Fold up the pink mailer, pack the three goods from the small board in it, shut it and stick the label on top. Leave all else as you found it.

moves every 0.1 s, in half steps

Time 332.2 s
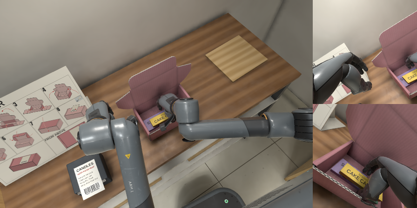C561 R496707351500600500451500587059t517510624i527585625m506586624r487540564e597655314 L452665327509599513550507414033t517478623i526429624m506428624r487460567e487664227

Ri500497500m500497500r500500503
Ri500495500m500494501r500500502
hold
hold
Rm500499500
R500498500
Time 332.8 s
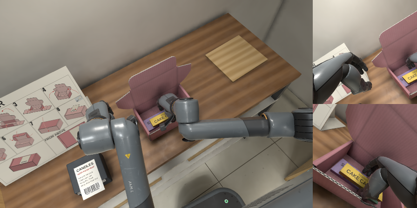C561 R496707351500600500451500587051t517513624i527580625m506580625r487540566e597655314 L452665327509599513550507414033t517478623i526429624m506428624r487460567e487664227

R500494500
R500492500
hold
hold
hold
R500474500t500505500i500495500m500495500 L506496513
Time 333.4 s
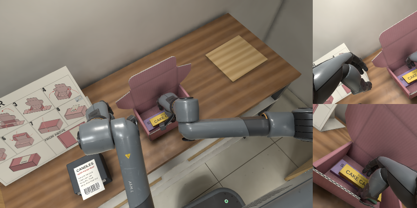C561 R496706351500600500451500587050t517514624i527580625m506580625r487540566e597655314 L452665327509599513550507414033t517478623i526429624m506428624r487460567e487664227

R500446500 L514492525
R504426502i500495500m500495500e505490518 L517490530
R514418507t500504500i500495500m500495500e510488522 L515492531500502500500
R538428518498500501500t500504500e533492517 L513492532500502500500
R562444529499500503500t500504499m500497499e555494512 L512494530
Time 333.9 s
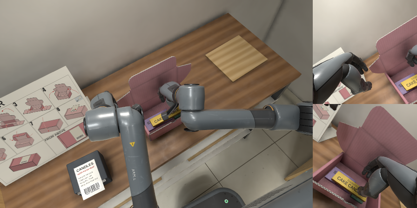C561 R499687353499600500451500587036t517520624i526573625m506572625r487540566e601653318 L455663335509599513549507413033t517478623i526429624m506428624r487460567e486663234

R578460535499500503500t500501500m500499500e568492506 L510494527
R583464539499500503500t500504499i500497499m500498499e573490503 L510494527e482492516
R576458544500500504500t500500501i500499500m500501500e567486504 L507496526e473490513
R564450547500500507500m500501500 L504496524e475492514
R545440552500500507500t500499500i500501500 L501498523e485492517
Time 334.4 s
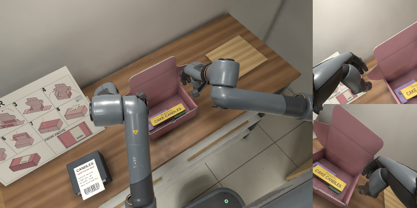C561 R520675364494600500451497587033t517522624i526571625m506572624r487540566e620650320 L457662342509599512549507413033t517478623i526429624m506428624r487460567e481661239

R526432555500500507500i500501500 L501498523
R504436557499500510500 L501500523
R484450556499500510500 L500500522
R468472547500500507500 L500500522
R459488536499500506500 L499500520
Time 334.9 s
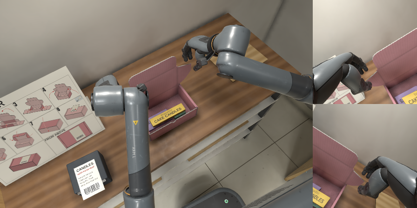C561 R519661379486599499451494587033t517522623i526572624m506572624r487540566e617645326 L457662349509599513549507413033t517478623i526429624m506428624r487460567e480660244

R473498520 L498500511
R489500505501500502500
hold
hold
L502500499
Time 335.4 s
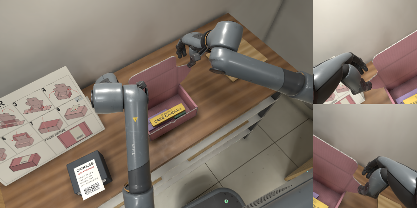C561 R515660381484599499451493587033t517522623i526572624m506572624r487540566e614644328 L457662350509599513549507413033t517478623i526429624m506428624r487460567e479659246

hold
R498508501 L501508502
R498522501 L501522502
R497530499503500501500 L501530502
R496534498 L501532502503500501500
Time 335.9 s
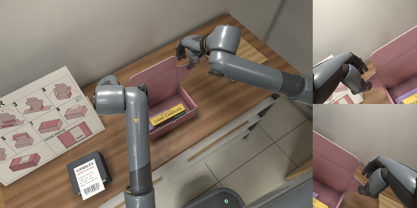C561 R514664382484599500451492587033t517522623i526572624m506572624r487540566e614645327 L457666351509599513549507413033t517478623i526429624m506428624r487460567e480660244

R494534499 L501534502
R496534500501500502500 L501534502
R497524499 L499524503501500502500
R499512498 L500512500
hold
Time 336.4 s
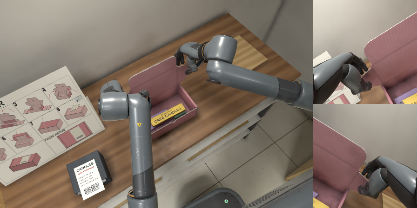C561 R513671382483599501451491587033t517522623i526572624m506572624r487540566e614647324 L458673351508599514549508413033t517478623i526429624m506428624r487460567e482661241

hold
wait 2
Rt500502500i500498500m500498500 Lt500498500i500502500m500502500
Rt500504500i500496500m500496500 Lt500496500i500504500m500505500
Ri500496500m500496500 Lt500496500
Rt500504500i500496500m500496500 Lt500496500i500504500m500505500
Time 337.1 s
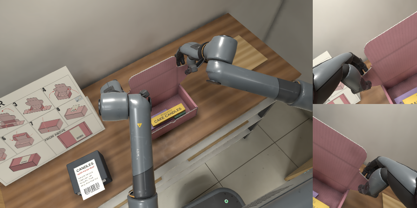C561 R513671381483599501451491587027t517525623i525568624m506569624r487540566e614647324 L458673351508599514549508413026t517475623i525432624m506432624r487460567e482661241

Rt500503500i500496500m500496500 Lt500497500i500504500m500505500
Rt500503500i500496500m500496500 Lt500497500i500504500m500505500
Rt500503500i500496500m500496500 Lt500497500i500504500m500505500
Rt500503500i500495500m500495500 Lt500497500i500504500m500505500
Rt500503500i500495500m500495500 Lt500496500i500504500m500505500
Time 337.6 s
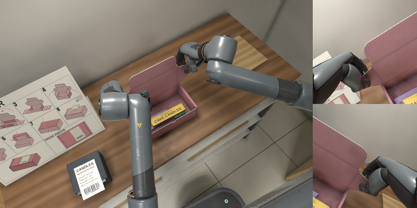C561 R513671381483599501451491587016t517530623i525562625m506562624r487540566e614647324 L458673351508599514549508413015t517470623i525438624m506440625r487460567e482661241

Rt500504500i500495500m500495500 Lt500496500i500504500m500505500
Ri500495500m500495500 Lt500496500i500504500m500505500
Rt500504500i500495500m500495500 Lt500496500i500504500m500505500
Rt500504500i500495500m500495500 Lt500496500i500505500m500504500
Rt500504500i500495500m500495500 Lt500496500i500505500m500503500
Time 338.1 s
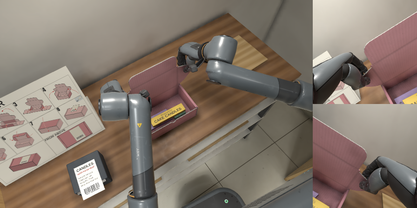C561 R513671381483599501451491587003t517535623i524555625m506555625r487540566e614647324 L458673351508599514549508413003t517465624i524444625m506447625r487460567e482661241

Rt499504500 Lt499500500m500501500
Rt500501500i500498500m500499500 Lt501489496i500504498m500506497r500500498
Rt501511496i499494497m500495497r500500499 Lt503478491i499508496m500511494r500500497
Rt503523490i499488494m500490493r500500497 Lt504471486i499512493m500514491r500500497
Rt504529486i499484493m500486492 Lt504473487i499512494m500514491r500500497
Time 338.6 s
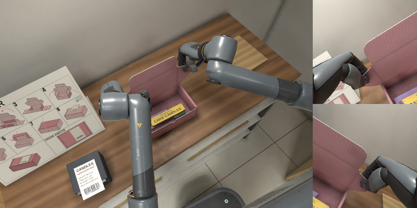C561 R513671381483599500451491587000t517538623i524553625m506552624r487540565e614647324 L458673351508599514549508413000t517462623i524448624m506448624r487460564e482661241

Ri499485493r500500497 L501498502t504473487i499513494m500515491r500500497e465490490
Ri499484493r500500497 Lt504473488m500515492r500500497e431476478
Rr500500497 L500498500r500500497e420466476
Rr500500497 L502498499e422462479
L503498501m500515491r500499497e425456484
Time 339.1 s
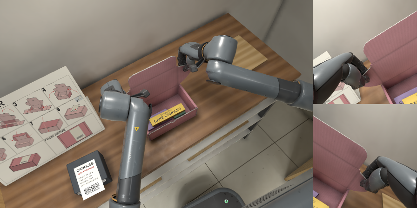C561 R513671381483599501451491587000t517539623i524552625m506552624r487540560e614647324 L457673351507599514549509414000t517461623i524447624m506448625r487460560e466655237

Rr500501497 L504498502e427450487
L506498501e432446491
L504498500502502499500r500499499e436442494
Rr500501499 L503498501e441438498
L504500502e447436503
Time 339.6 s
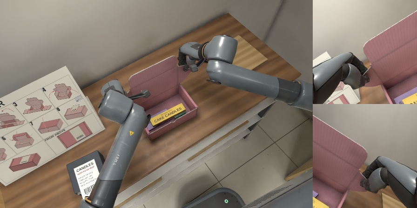C561 R514671382484599501451491587000t517539623i524552625m506552624r487541557e614647324 L457673351507599514549509413000t517461623i524447624m506448624r487458557e448639234

Lr500499499e452434507
L506498501499500498500e460436509
Le464436511
L506498501e468434513
R497498495498504501500 L504498500501496497500e480450513
